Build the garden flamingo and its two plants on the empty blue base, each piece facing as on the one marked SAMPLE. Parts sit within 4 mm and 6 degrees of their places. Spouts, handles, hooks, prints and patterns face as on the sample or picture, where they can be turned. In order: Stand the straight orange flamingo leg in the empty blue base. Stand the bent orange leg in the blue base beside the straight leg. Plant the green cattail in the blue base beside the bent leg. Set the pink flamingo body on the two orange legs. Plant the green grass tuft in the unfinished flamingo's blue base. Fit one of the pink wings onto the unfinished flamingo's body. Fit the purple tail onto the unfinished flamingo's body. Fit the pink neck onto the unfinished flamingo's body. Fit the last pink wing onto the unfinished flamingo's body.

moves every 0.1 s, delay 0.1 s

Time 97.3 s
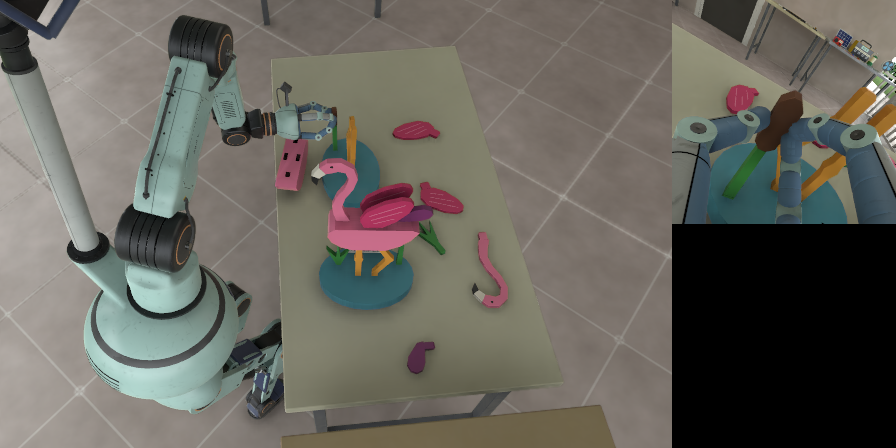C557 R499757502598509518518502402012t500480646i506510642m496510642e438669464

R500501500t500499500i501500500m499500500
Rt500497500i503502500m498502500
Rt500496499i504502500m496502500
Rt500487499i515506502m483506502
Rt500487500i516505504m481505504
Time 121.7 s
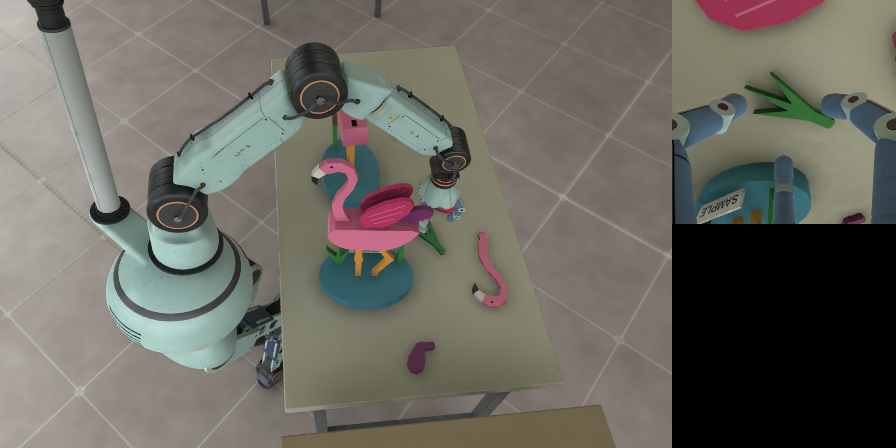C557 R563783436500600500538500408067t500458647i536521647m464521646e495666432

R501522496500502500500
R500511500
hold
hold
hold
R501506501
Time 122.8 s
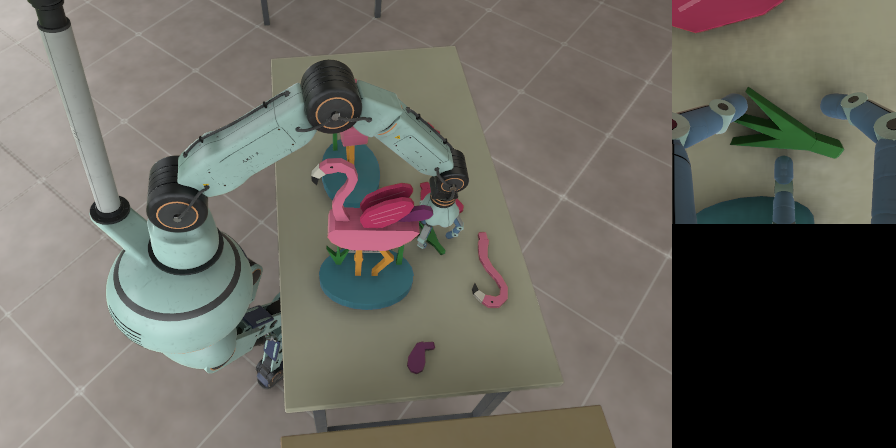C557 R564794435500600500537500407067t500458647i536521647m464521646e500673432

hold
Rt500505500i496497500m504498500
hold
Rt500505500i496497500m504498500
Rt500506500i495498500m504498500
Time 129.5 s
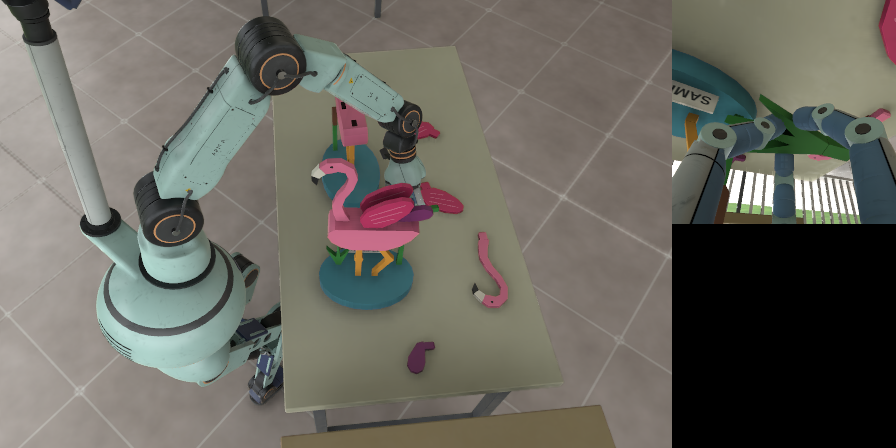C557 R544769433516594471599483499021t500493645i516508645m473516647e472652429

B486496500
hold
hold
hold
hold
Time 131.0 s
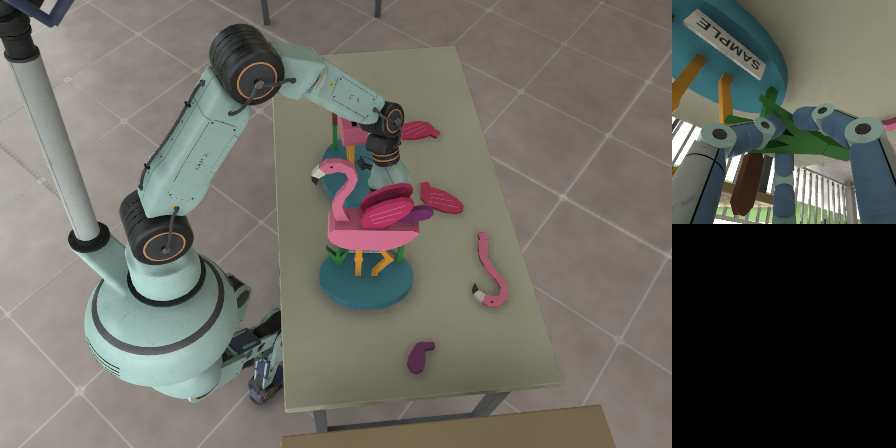C557 R535762428516590459596496529021t500493645i516508645m473516647e464648428

R488485499489486506500
R488485499489486505500
R488485498488486505500
R489485498488486506500
R489484498488487506500
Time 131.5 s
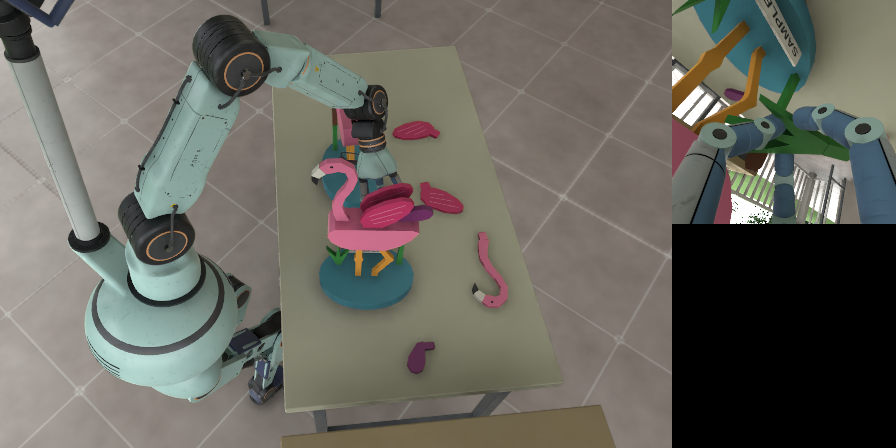C557 R528753428520582446584514552021t500493645i516508645m473516647e458645429

R489485498488488505500
R489485498487487505500
R489486497487487505500
R489488497487487504500
R489489497487487503500
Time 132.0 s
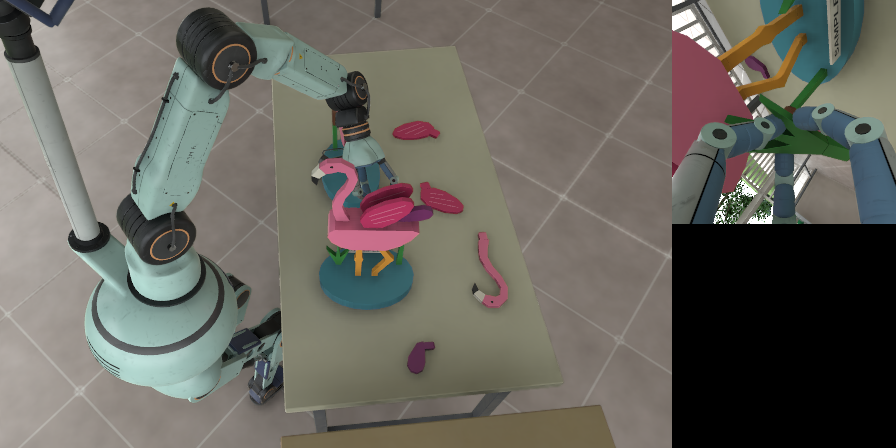C557 R522745426527570434566536566021t500493645i516508645m473516647e452642430

R490491498488487503500
R490494498488487503500
R491497498488487502500
R491500499488486502500
R491502500488485502500
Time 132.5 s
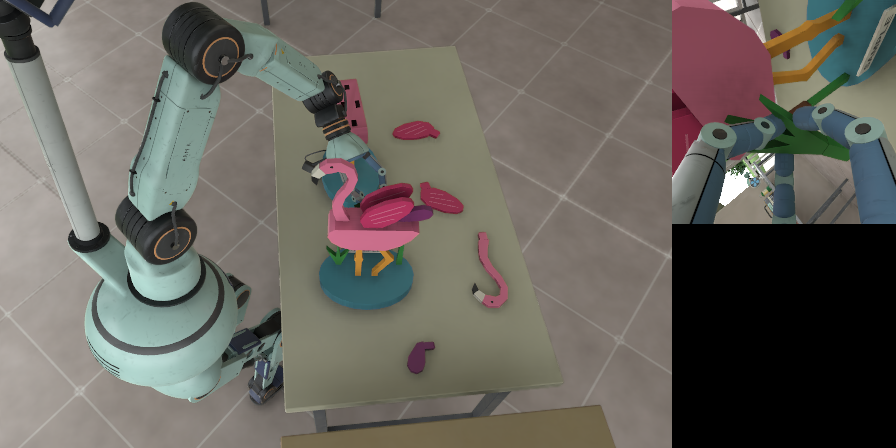C557 R517741425541556428547555570021t500493645i516508645m473516647e448641432

R492504500488486501500
R493506500489486501500
R493508502489485501500
R494508503489485501500
R495509504489486501500
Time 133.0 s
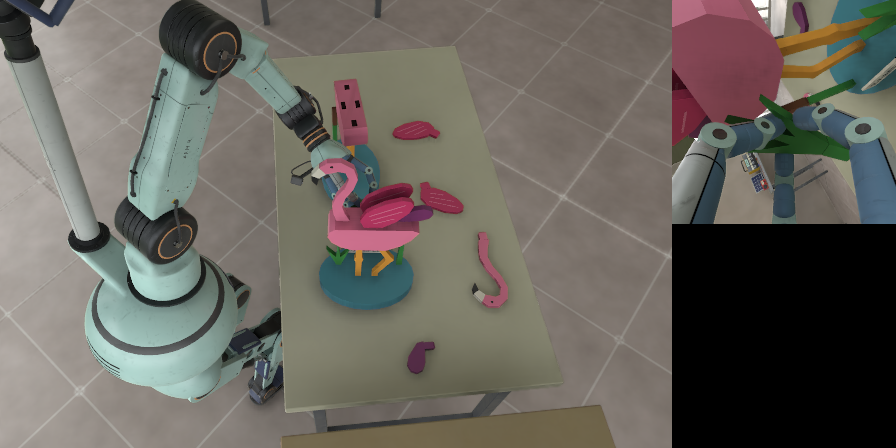C557 R513744426560542432525571566021t500493645i516508645m473516647e447643436

R497509506489486500500
R497508507489485499500
R498507510489485499500
R499507511489485499500
R499507514489485499500
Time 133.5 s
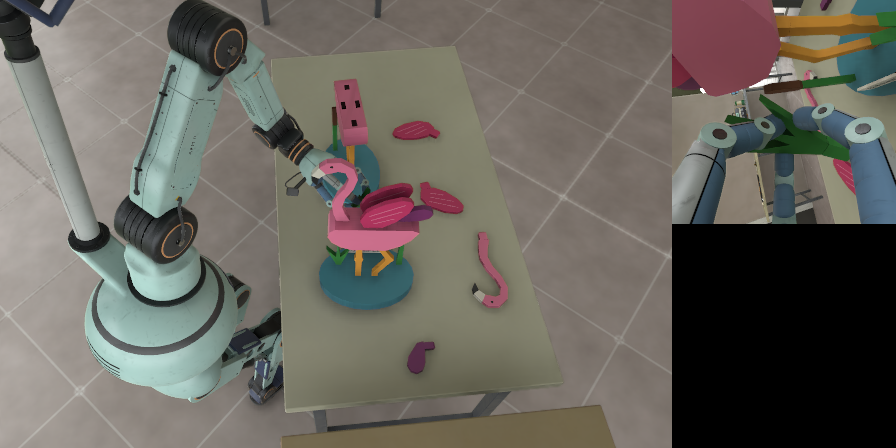C557 R512748430577529443509584554021t500493645i516508645m473516647e449648444

R498507515489485498500
R498507518490485497500
R498507519490485497500
R497508521490484497500
R495510523491483497500
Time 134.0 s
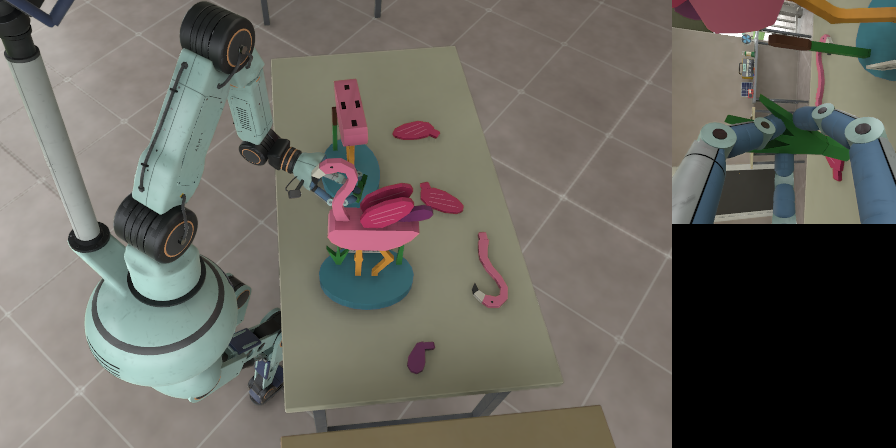C557 R512751440592516463499593537021t500493645i516508645m473516647e451656453

R493511524492483497500
R492512525492483497500
R491513526493483497500
R489516527494483497500
R487520526495483497500
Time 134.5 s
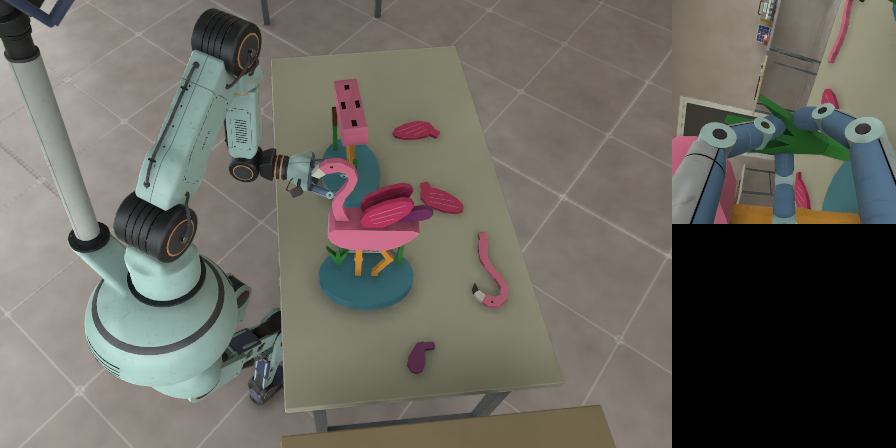C557 R508758455599507492495598521021t500493645i516508645m473516647e452668464

R486522524496484498500
R490522516497489498500
R496519507499495499500
R499511502
hold
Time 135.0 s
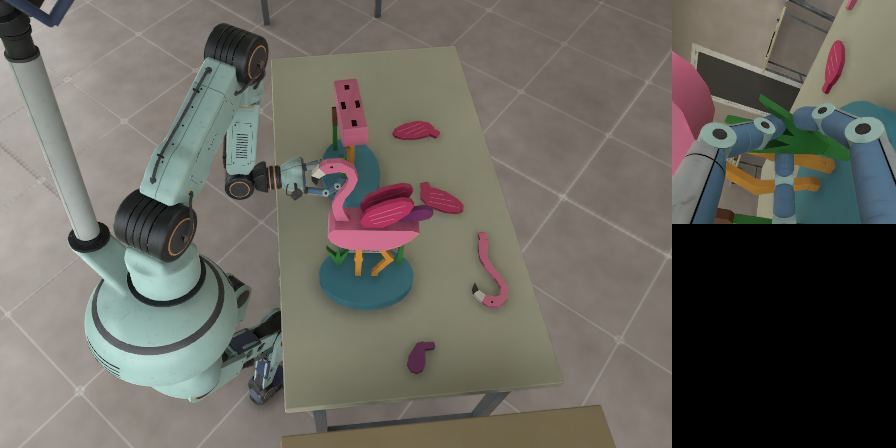C557 R504768465599504511494599515021t500493645i516508645m473516647e453681471

hold
hold
R501505500500498500500
R501509501
R501508500500499500500
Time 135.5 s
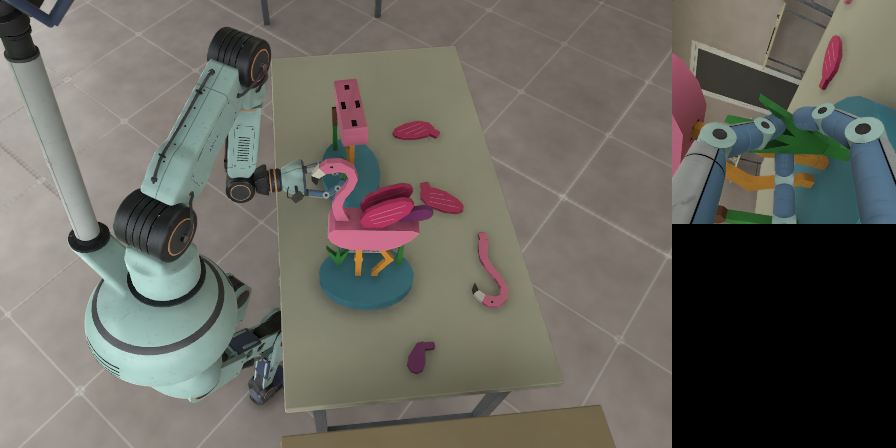C557 R504771465599504513494599515021t500493645i516508645m473516647e454684472

R501506500
R500506500
R500505500
R500503500
R500502500
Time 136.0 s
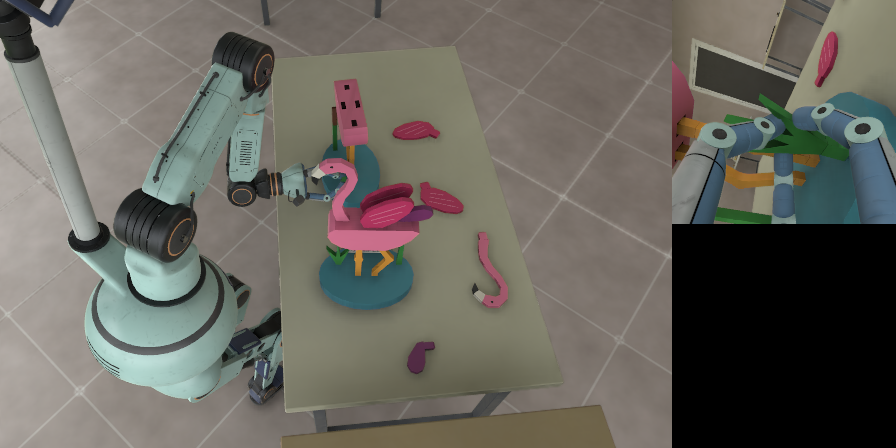C557 R504773465599504513494599515021t500493645i516507645m473515647e455687473

hold
hold
R500503500
R500506500
R500508500t500511494m519490492
R500508500
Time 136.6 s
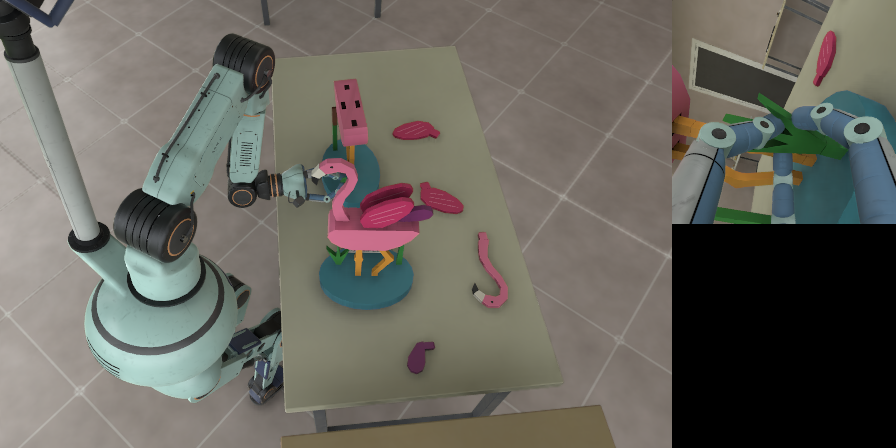C557 R504775465599504513494599515021t500492646i516507645m473514647e455689474

R500508500
R500508500
R500508500499500501500
R500508500
R500508500
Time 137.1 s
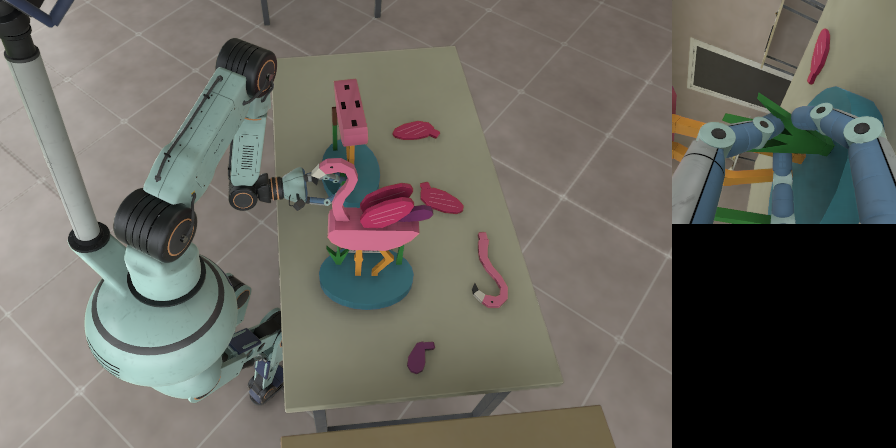C557 R504778465599504513494599514021t500492646i516507645m472514647e456692475

R500508500
R500508500
R500509500
hold
hold
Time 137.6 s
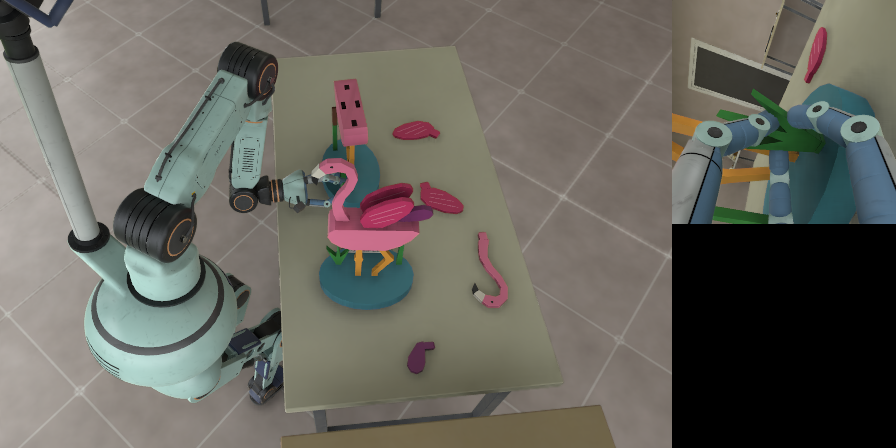C557 R504780465599503513495599515022t500487648i515503644m473510646e456695475

hold
R501503500
R500501500501500501500
R500498500504500501500
R500497501508500501500t500515493i489497495m517494494
R499498501511500502500t500505496i495501497m512496496
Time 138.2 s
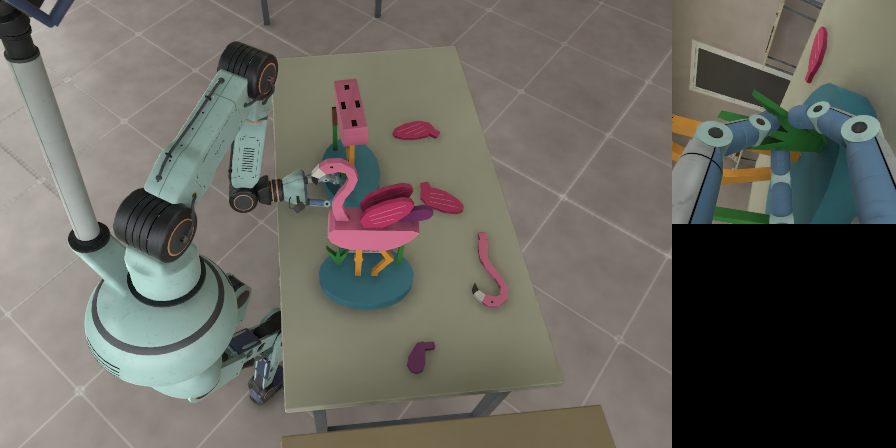C557 R504779465599503513494598519021t500490647i516505645m474514646e456694475

R498499501511500502500t500486500i506507501m501500499
R498499501509501501500t500476500i515512502m494502500
R496499500507501501500t500475501i515513502m492502500
R493499499505500501500t500481500i512510501m492503500
R491499499503500501500t500493500i505505500m496502500
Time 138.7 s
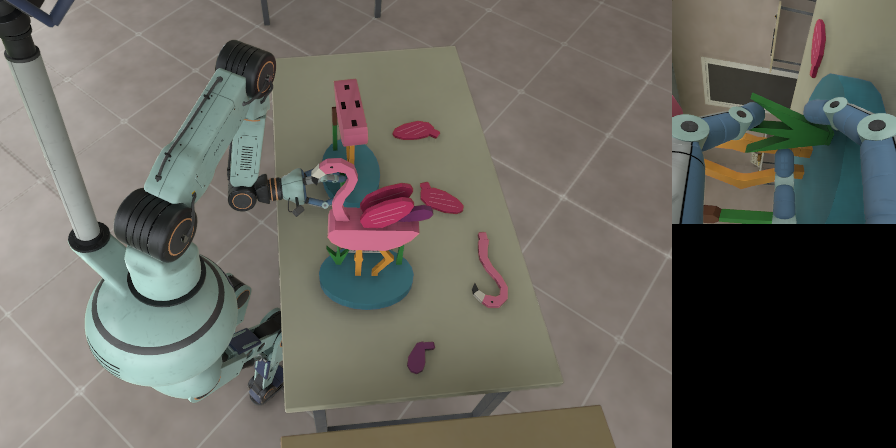C557 R503779465599503513493594534047t500470647i528514647m471517646e454693476

R488500499502500500500i501501500m499501500
R486500498t500501500
R490500498
hold
R500500500
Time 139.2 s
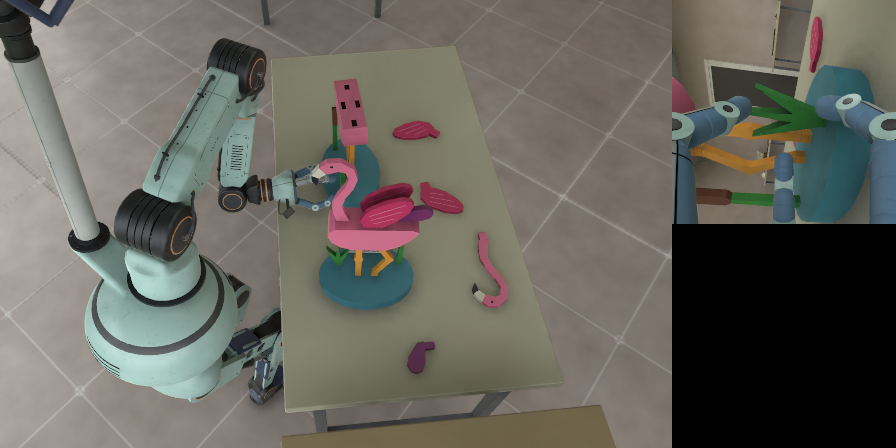C557 R497778464599503513492592538059t500463647i532518647m467519646e449694479

hold
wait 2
R492497502500502499500
R486493505500504498500t500494500i505503500m495503500
R486487513501510497500t500483500i514509500m486508500
R490483520502515497500
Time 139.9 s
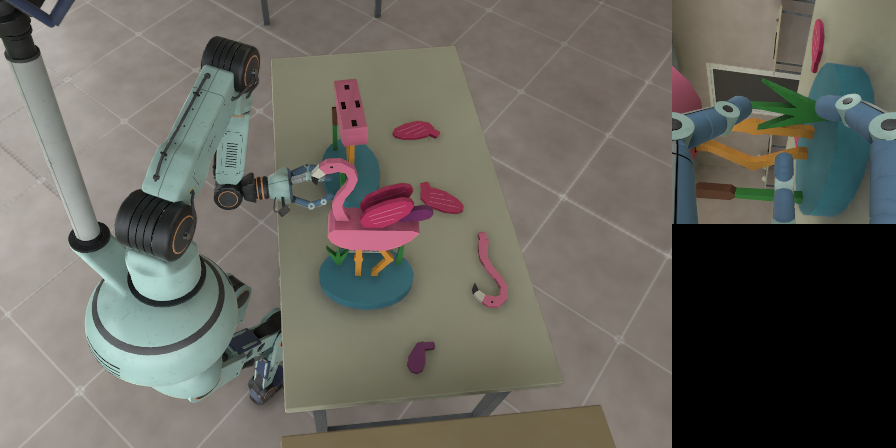C557 R493776466600501508496593538064t500460647i534520647m465520646e442691480

R490483525503517501500
R489484528504518504500
R488487530505516508500
R487489533506513511500
R486490535508509514500i501500500
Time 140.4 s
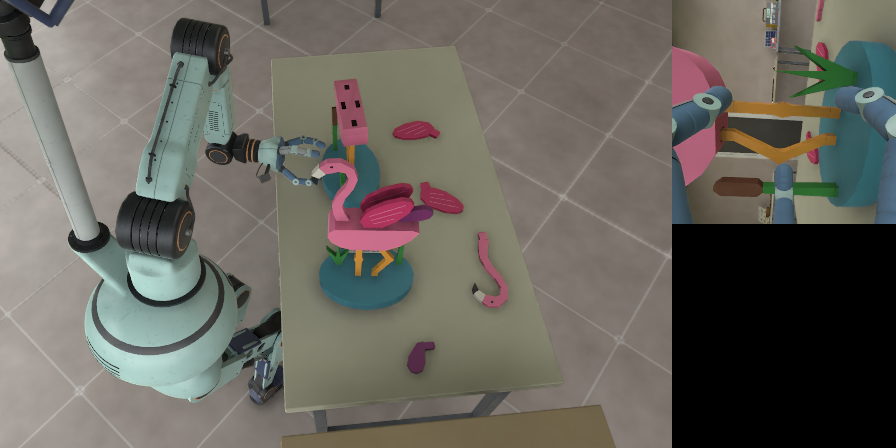C557 R487768480597508478502589545091t500446647i546527647m454527646e431677477

R486491537508506515500
R486490539509503516500
R488491541509499516500
R493491543509495515500
R499492546510493514500
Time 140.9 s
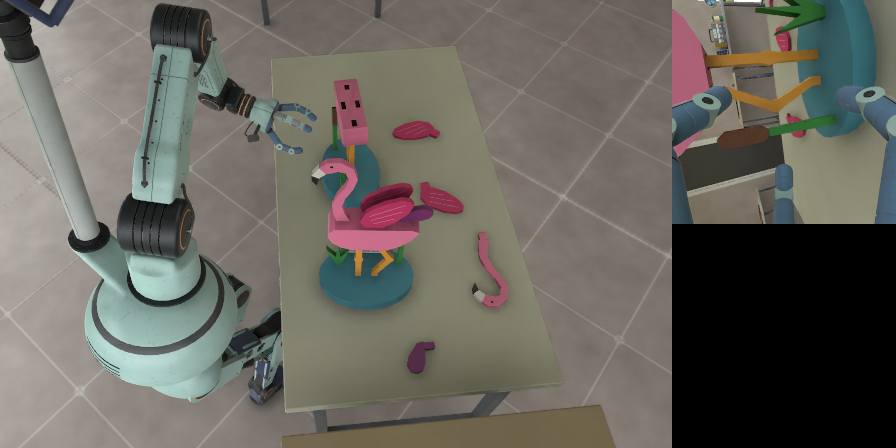C557 R480764502589539476481579559091t500446647i547527647m454527646e427665470

R512494546509493512500
R524498544507495510500
R535501539505499507500
R542503532503503505500
R548506525501506505500
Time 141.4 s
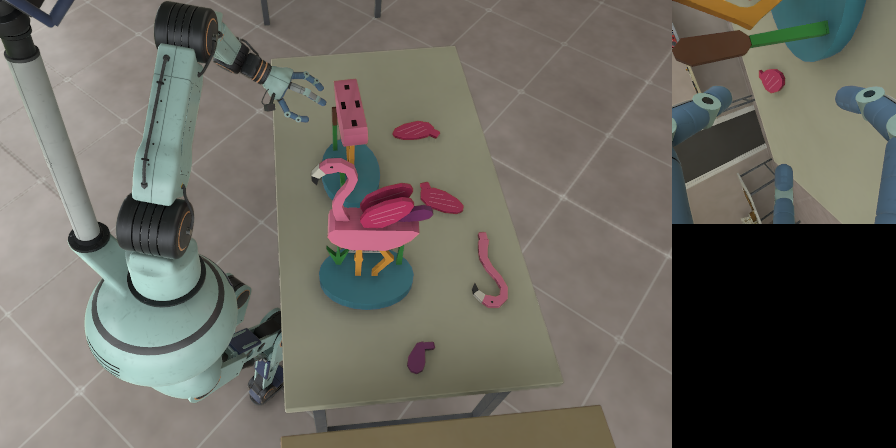C557 R492762526581557488464565567091t500446647i547527647m454527646e435668471

R551507520500508506500
R553508514501510508500
R555509509501511510500
R556511502502510512500
R554512497503508514500
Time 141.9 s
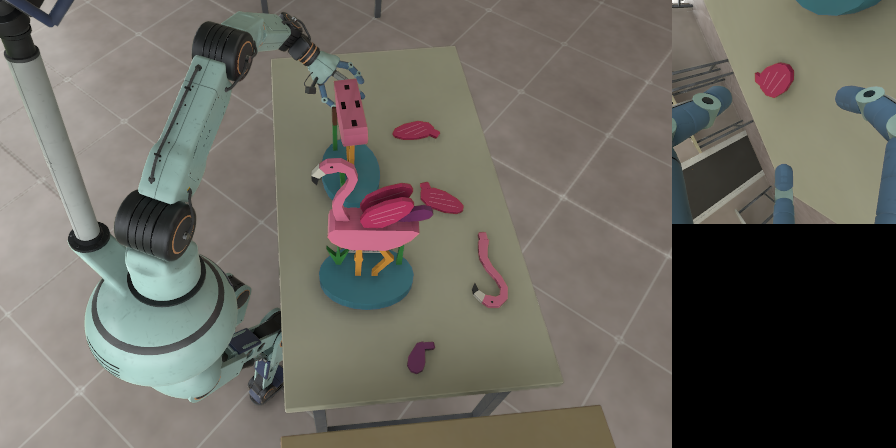C557 R520766533568569476467559574091t500446647i547527647m454527646e451688475

R553511491504506516500
R551511486505504517500
R549510479507501517500
R547509474508499516500
R544507469507497515500
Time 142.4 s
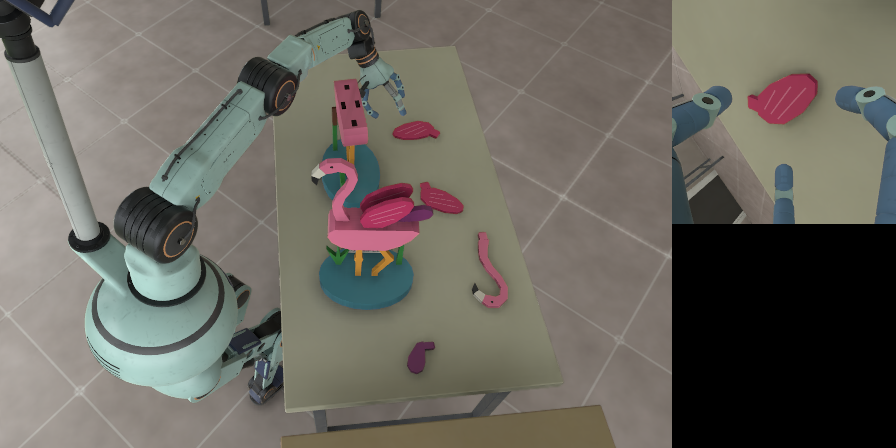C557 R547773524541589479458539582091t500446647i547527647m454527646e471705468

R541506464507496514500
R537505459507496512500
R532505456506497511500
R528504453505498510500
R524504451504499509500
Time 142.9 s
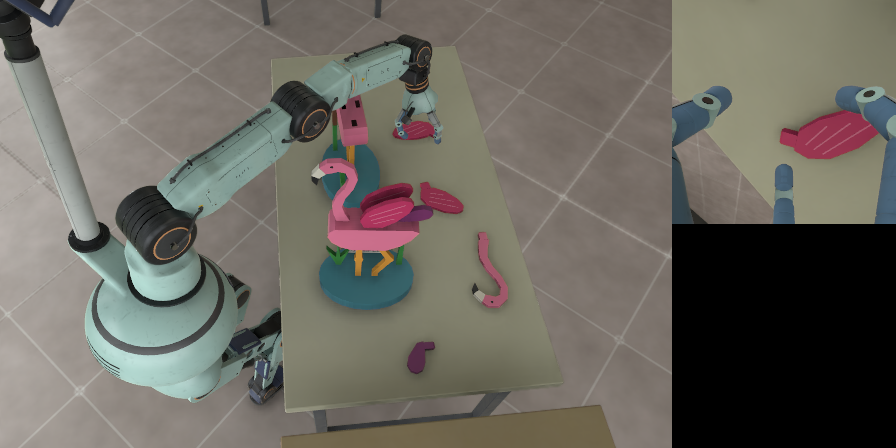C557 R566776503520598492446517583091t500446647i547527647m454527646e487706452

R519505450503500508500
R514506448503500507500
R509507448503501507500
R505508448502502507500
R500512452501502506500
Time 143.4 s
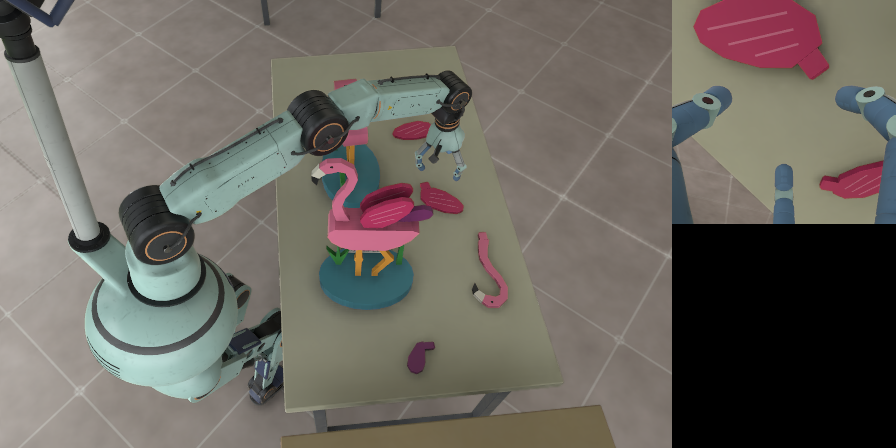C557 R573780475506600499445504583091t500446647i547527647m454527646e494696437

R497516458501502505500
R497518476
R499517492500501501500
R500512499
hold
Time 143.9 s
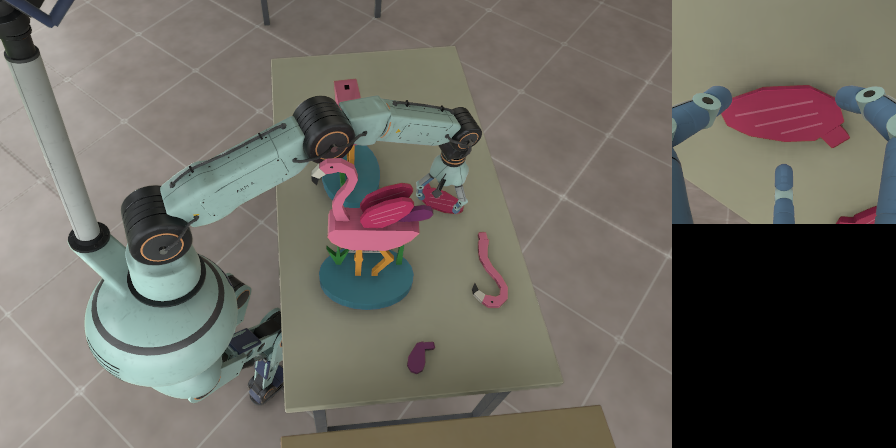C557 R572788460500600501447499585091t500446647i547527647m454527646e496694432

hold
hold
R500507501
R500513501
R500513501
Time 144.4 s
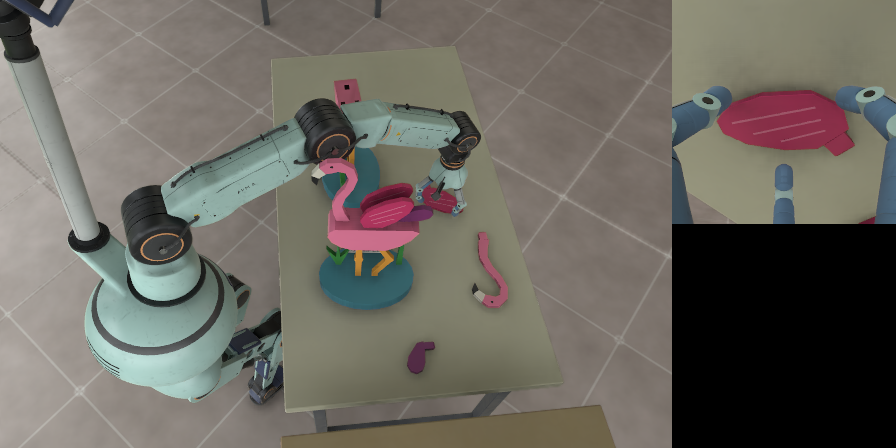C557 R572791460500600500447500585091t500446647i547527647m454527646e496696432

R500509500
R500505500
hold
hold
R500500500
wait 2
Rt500505500i496498500m505497500
hold
Rt500505500i496498500
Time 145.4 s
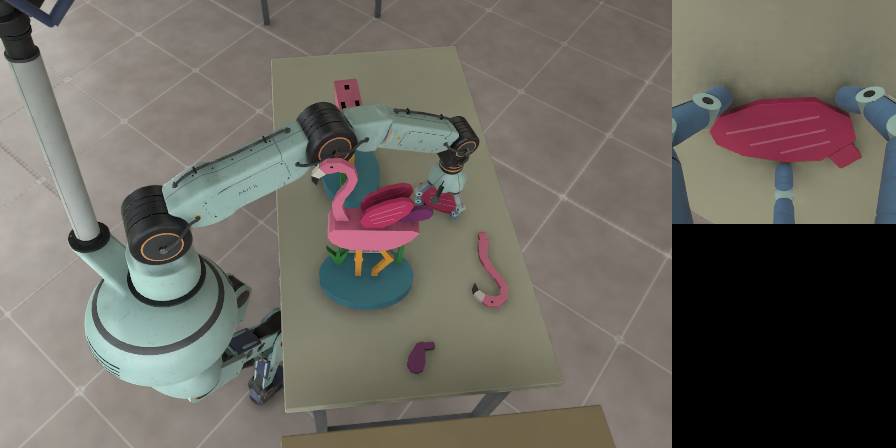C557 R572794460500600500447500585087t500448647i545526647m456526646e497698432

Rt500505500i496498500m504498500
Rt500505500i496498500m504498500
Rt500505500i496497500m504498500
Rt500505500i496497500m501500500
Rt500502500i497499500m503498500
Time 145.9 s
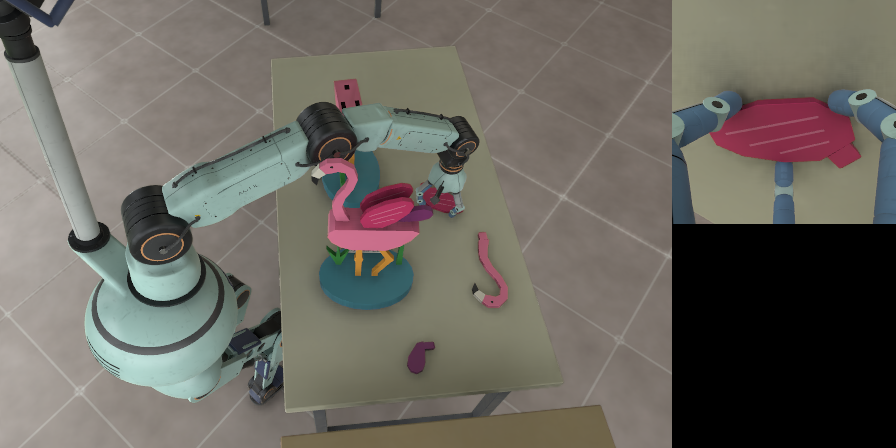C557 R572794460500600500447500585076t500455647i541523647m460523646e497698432

Rt500505499i492496499m509495499
Rt500509498i486493497m515491497
R500499500t500510498i485493497m517490497
R500496500
R500492500i486496498
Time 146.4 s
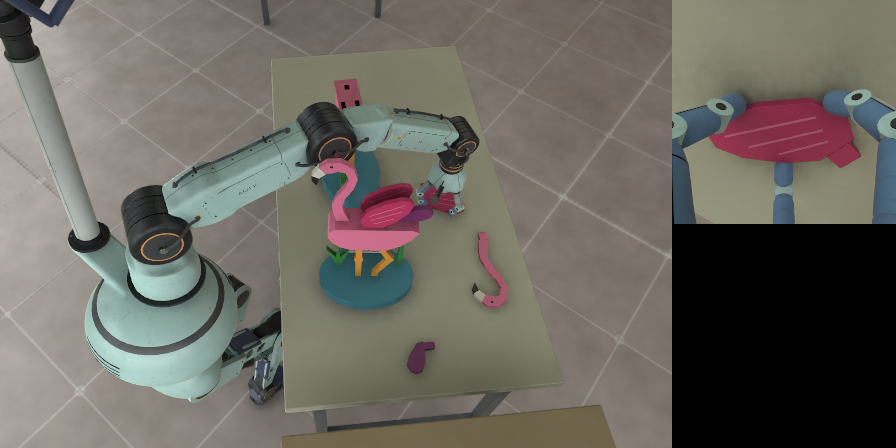C557 R572794460500600500447500585072t500458646i539521646m460522646e497698432

R500488500m516492497
R500486500
R500486500i486497498
R500490500
hold
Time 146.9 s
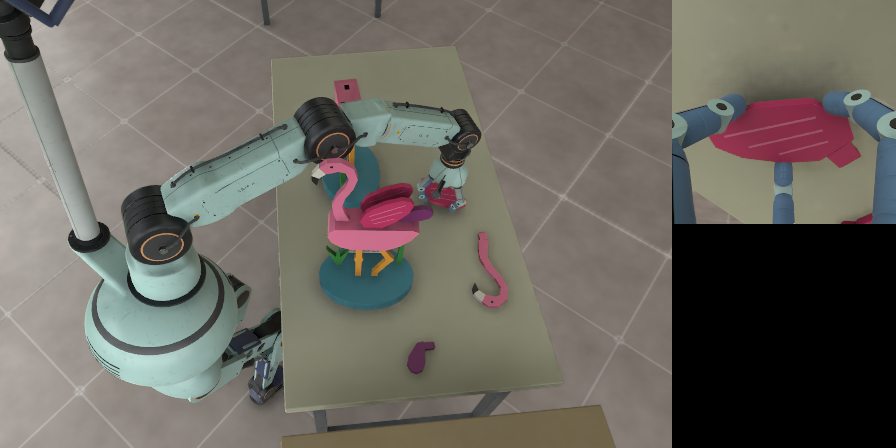C557 R572787460500600500447500585072t500458646i539521646m460522647e495694432

hold
hold
R499490501498499499500t500511498i482495496m521489495
R497479504496497497500t500512498i481495496
R494472508492495494500m522489495
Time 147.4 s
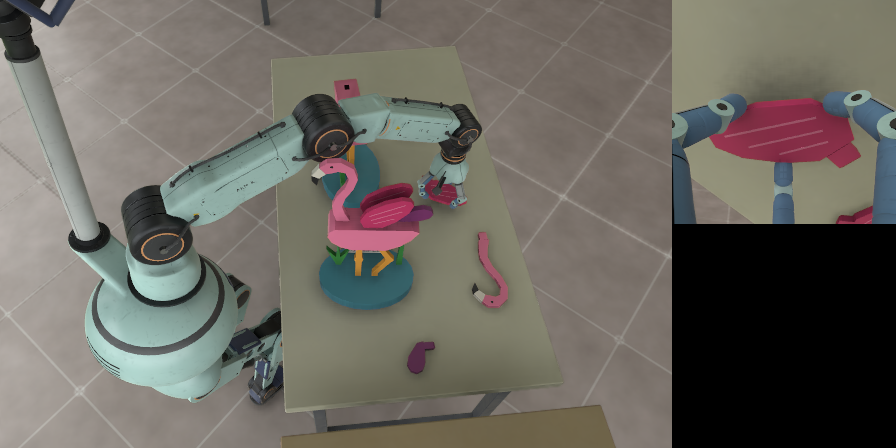C557 R572782461502600498446503584071t500458646i538521646m460522647e494690433

R491470512489494491500i481495496m520490495
R491470513488492489500
R490471513488491489500
R490471514488491488500
R490471515489491487500
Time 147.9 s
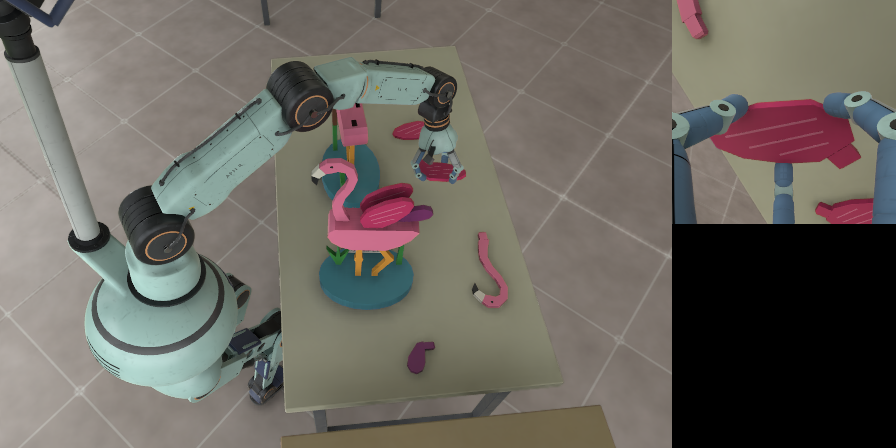C557 R567766467523595478438532571071t500459646i538522646m460523646e482676441

R490471514489491487500i481495496
R489470513489490487500
R489469513490491488500
R488467512490491487500
R488466510490491487500
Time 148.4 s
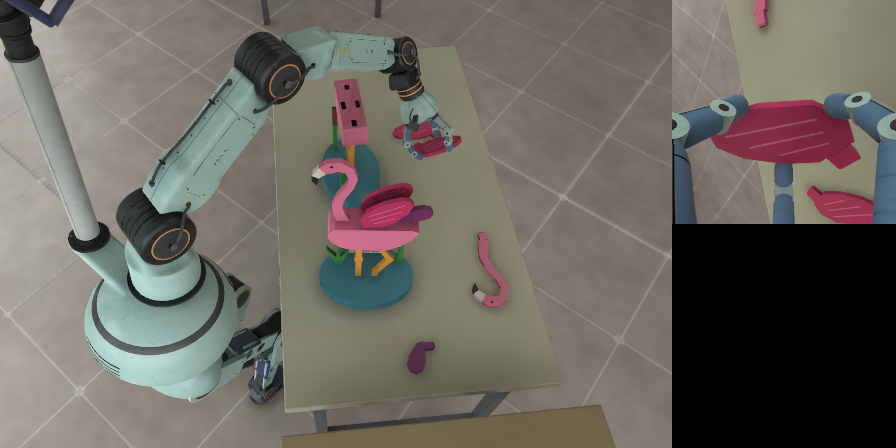C557 R562749475550580467438560551071t500459646i537523646m459523646e469664445

R487466509491491487500
R485467508491491486500
R484467508490491486500t500509498i481495496m522490495
R482468507490491486500
R481469507491491486500
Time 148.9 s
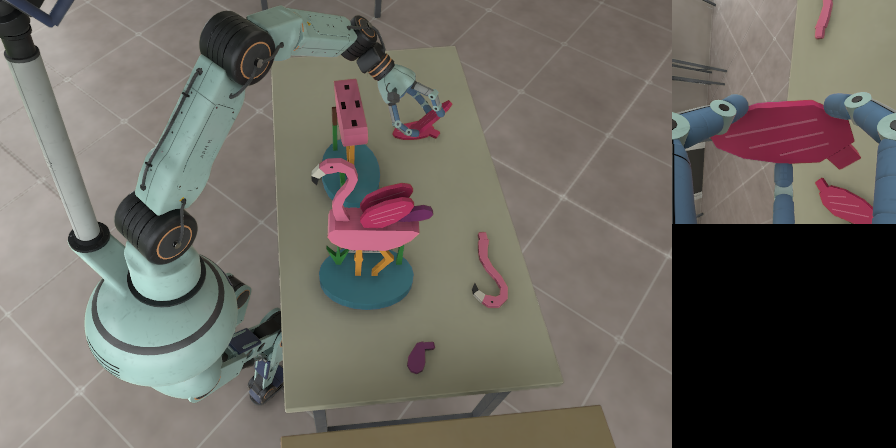C557 R554730479573558465449581527071t500459646i537523646m459523646e457653445

R478471507492491487500
R476473507491490487500
R475475506491489487500
R473477506492488488500
R471479506492488489500
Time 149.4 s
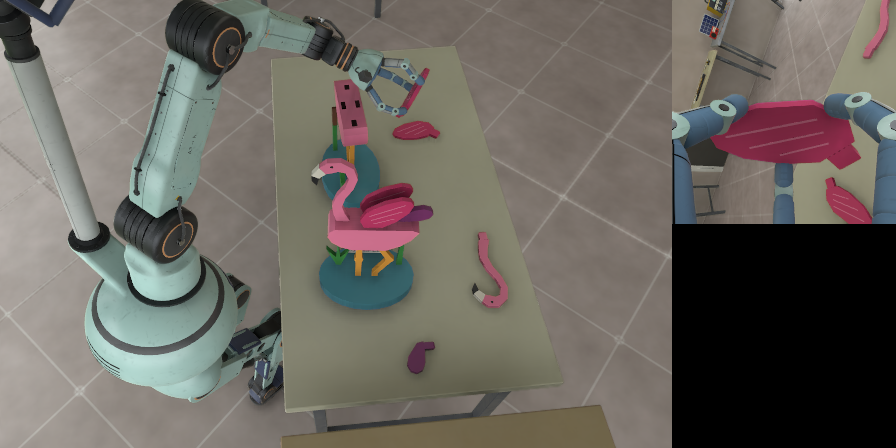C557 R542715484591533474467594504071t500459646i537523646m459523646e445644441

R471481506491488489500
R470482506491487489500
R468484506492487490500
R467486505492487490500
R467489505492486490500t499508498i481496496m522491495
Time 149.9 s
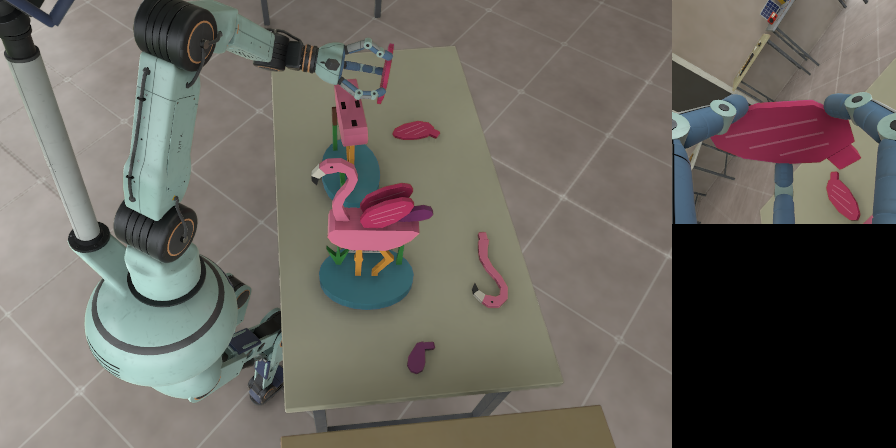C557 R525705488599512494487598483071t500459646i537523646m459523646e436638434

R467495504492486491500
R470502503493488492500
R480511502496492494500
R492516502499496497500
R499512501
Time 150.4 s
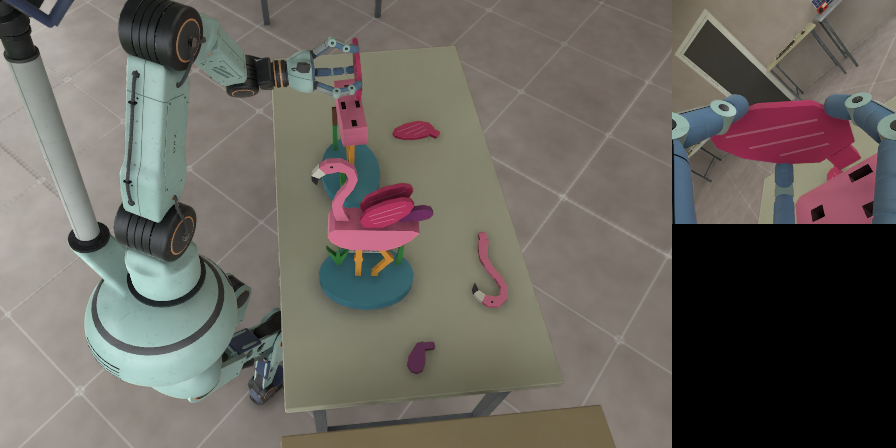C557 R512707491599500512504596472071t500460646i537523646m459524646e434637434

hold
hold
hold
R500503500499500501500
R500506500
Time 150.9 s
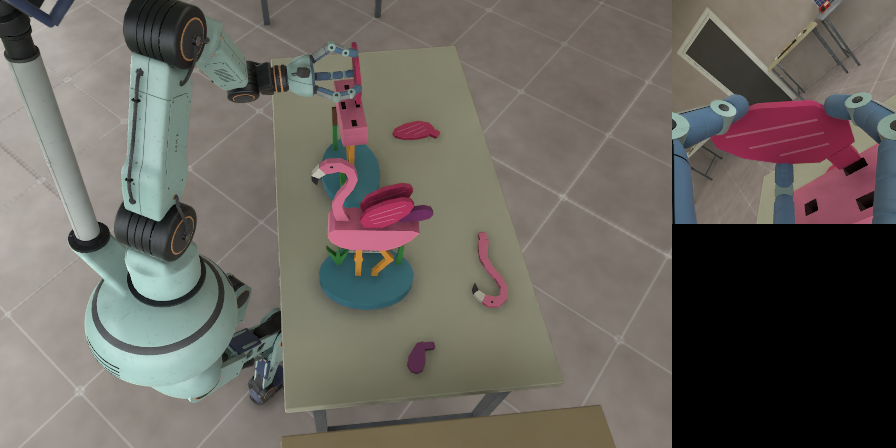C557 R512708490599500512503596472071t500460646i537523646m459524646e434638435

R500507500
R500506500t499507498m523491495
R500505500
R500504500
R500503500
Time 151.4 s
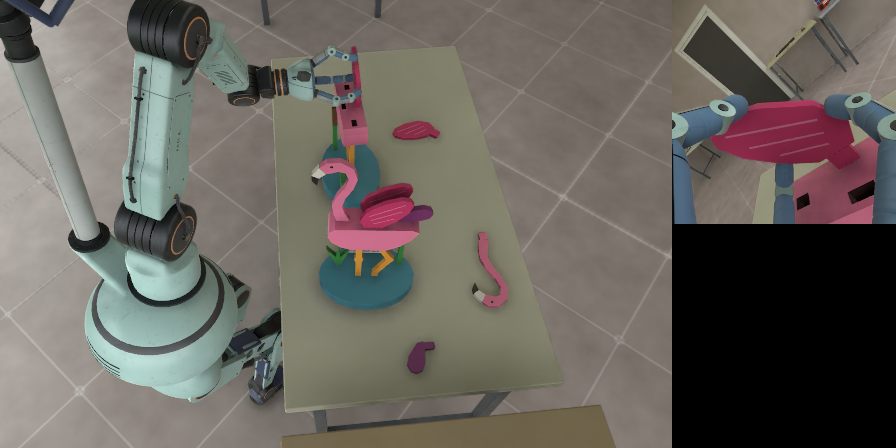C557 R512711490599500512503596472072t500459646i537523646m460524646e435639437

hold
Rt499508499m524491494
hold
hold
R500501500500499501500t499508499m523492495
R500501500501499502500
